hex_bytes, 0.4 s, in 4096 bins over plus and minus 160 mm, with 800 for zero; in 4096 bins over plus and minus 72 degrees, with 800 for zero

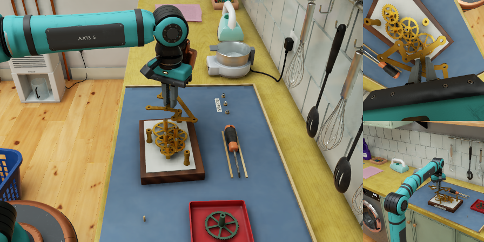R -29 552 814, 0 100 0, -89 -1 45, 11. Camera 694, 0 61 80, 100 -1 0

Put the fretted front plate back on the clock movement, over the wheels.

9B16D28878027F4929EE8
